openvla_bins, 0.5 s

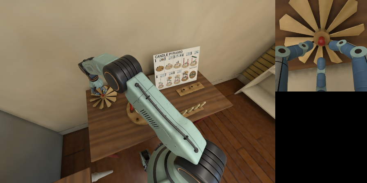R -284 1 781, 1 58 82, -93 -30 23, 34, tips 0 -25 147, 22 13 147, -22 13 146. Base. Camera 725, 0 -58 -81

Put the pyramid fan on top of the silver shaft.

128 147 154 128 128 128 62 128 128 128 128 128 128 128 128 128 128 128 128
